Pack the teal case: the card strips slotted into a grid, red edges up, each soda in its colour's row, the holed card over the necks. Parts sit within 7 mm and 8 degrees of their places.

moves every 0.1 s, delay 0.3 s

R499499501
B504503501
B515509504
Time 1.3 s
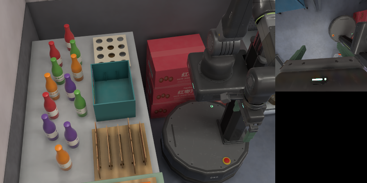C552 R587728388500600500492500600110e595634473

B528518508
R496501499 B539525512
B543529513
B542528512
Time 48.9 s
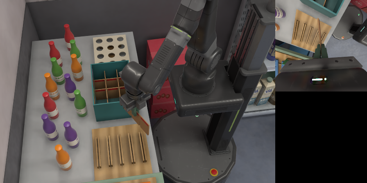C552 R496759425500600500575500566002e550634461

R473492545501481501500
R473493544501481501500
R474497542501481500500
R477502538501481500500
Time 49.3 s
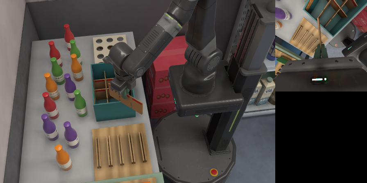C552 R485754443500600499554501584002e549633467

R483511527501483501500
R490519517501485501500
R495519508501489500500
R499515503500493500500
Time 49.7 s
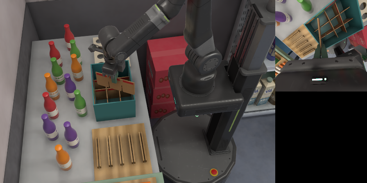C552 R474753459500600499528501596002e543634469

R500508500
R501503500
hold
hold
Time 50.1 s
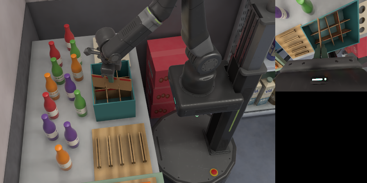C552 R472761463500600500514500599002e537636468

R501509499
R501518499500499500500
R501520499500494500500
R501517500500489500500
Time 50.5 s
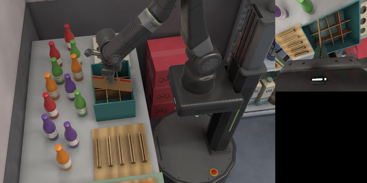C552 R472763462500600500514500599002e536636468

R501516500500485500500
R501516500500485500500
R501515500500488500500
R501514500500491500500
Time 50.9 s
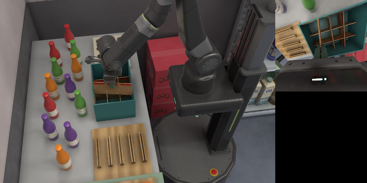C552 R473771462500600500500500600002e529639465

R501516500
R501520501
R500525501
R500529500
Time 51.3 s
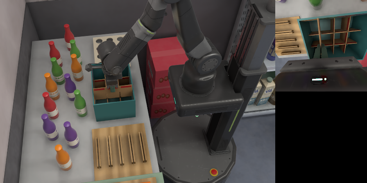C552 R473778462500600500486500599002e523642463

R500529500
R501526500
R501521500
R501515500
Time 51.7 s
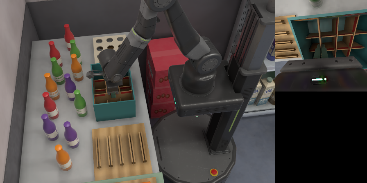C552 R472790462501600500486500599002e513648460

R501508501
hold
hold
hold
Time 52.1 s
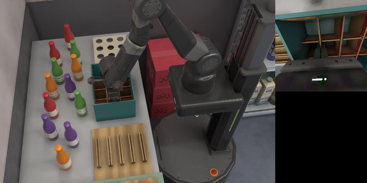C552 R472797462500600500486500599002e507653457

R501500500500500500524
hold
hold
hold
hold
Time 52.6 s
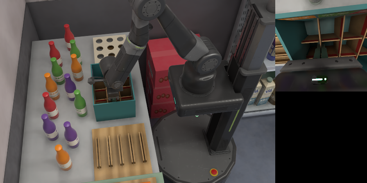C552 R473797462500600500487500599017e507653457

hold
R501492500
R501479500
R496466500500500501520
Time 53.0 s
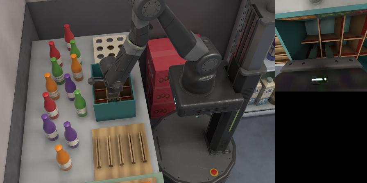C552 R473797462500600500486500599026e507653457

R486458498
R473458496
R461465493
R453472492
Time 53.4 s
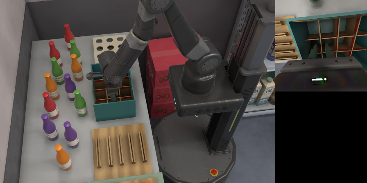C552 R470784462500600500486500599026e517646461

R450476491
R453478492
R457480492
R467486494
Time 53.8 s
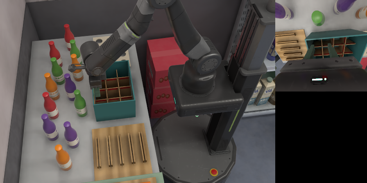C552 R451771458500600500486500599046e515646462

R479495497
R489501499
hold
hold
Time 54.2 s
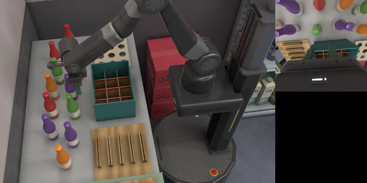C552 R436766456500600500487500599046e509650461

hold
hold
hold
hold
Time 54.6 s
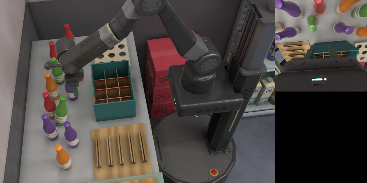C552 R435766456500600500487500599046e508651461

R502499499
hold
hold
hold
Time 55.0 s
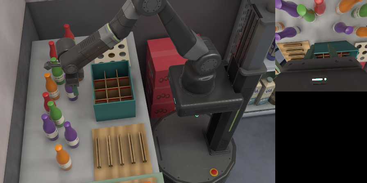C552 R435766456500600500487500599046e508651461

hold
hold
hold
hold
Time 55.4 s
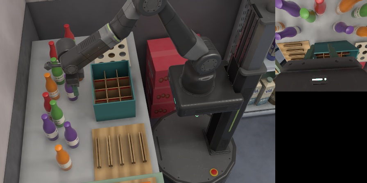C552 R435766455500600500486500599046e509651461

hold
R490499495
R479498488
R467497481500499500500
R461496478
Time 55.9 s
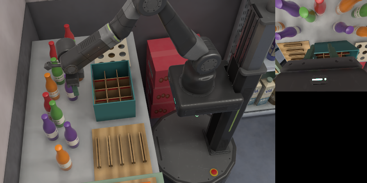C552 R434766455500600500487500599046e507652461

R461496478
R467497481
R478501487
R488505493
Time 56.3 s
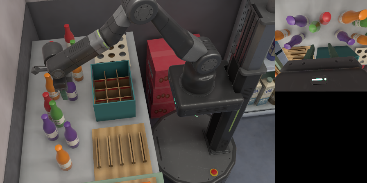C552 R419765447500600500486500599046e498661456

R495504498
hold
hold
hold
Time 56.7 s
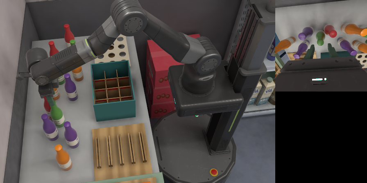C552 R410766442500600500486500599046e493666453

R500508500
R500516499500501500500
R500521499
R501520500
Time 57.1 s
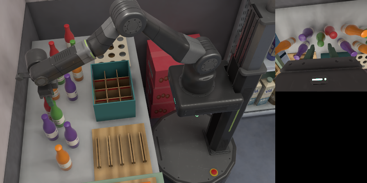C552 R410767442500600500486500599046e493667453

R501517501
R501512501
hold
R501500500
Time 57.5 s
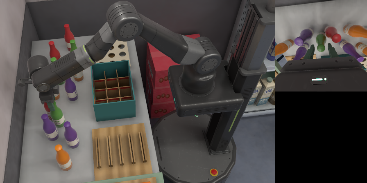C552 R410776442500600500486500599046e490670452

R501499500500500500460
R501499500500500500460
R501499501500500500460
hold
R501499501500500500466
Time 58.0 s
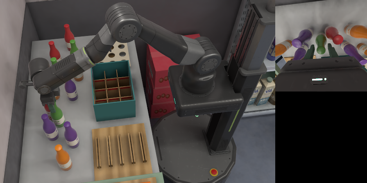C552 R410778442500600500487500599046e489671452

hold
R501497500
R501487500
R502474501
R505460503
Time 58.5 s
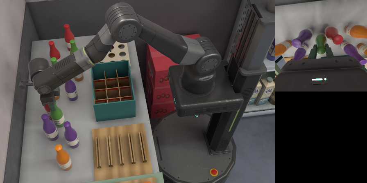C552 R410778442500600500487500599027e489671452

R511452505
R520451508
R529455512
R536463515
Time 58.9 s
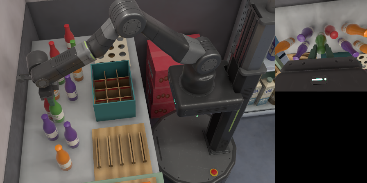C552 R412763443500600500487500599027e495664454

R541470517
R545476518
R547480519
R548484519
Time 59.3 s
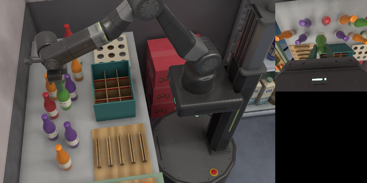C552 R427747448500600500487500599027e511650460

R549485519
R549485519
R549486519
R548486519
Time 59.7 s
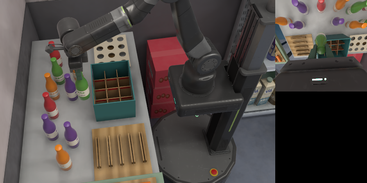C552 R447740456500600500486500599027e529639466

R548486520
R549486520
R547489519
R539502515
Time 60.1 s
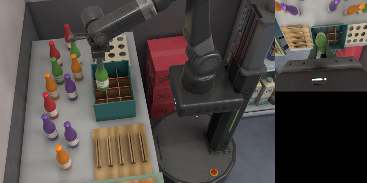C552 R468735464500600500486500599027e549632473

R528515511
R515518506
R505515502
R501508500
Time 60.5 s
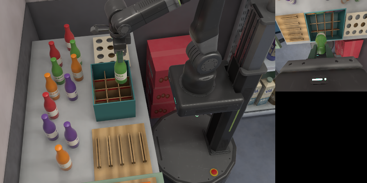C552 R485736471500600500487500599027e565631478

hold
hold
R501509501
R500521501
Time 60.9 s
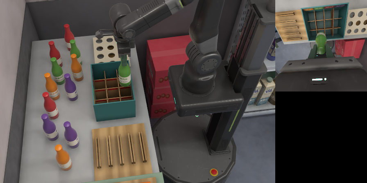C552 R486740471500600500487500599027e563631478

R500529501
R500531500
R501530500
R501527500
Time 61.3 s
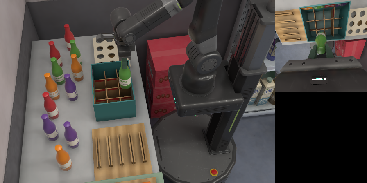C552 R486748472500600500486500599027e558631476

R500529500
R501532500
R501531501
R501527501
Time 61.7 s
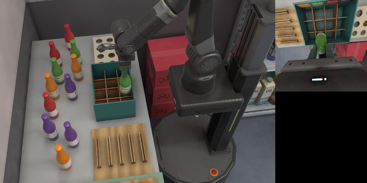C552 R486762472500600500487500599027e547633473

R501520500
R501514500500500500519
R501507500
hold
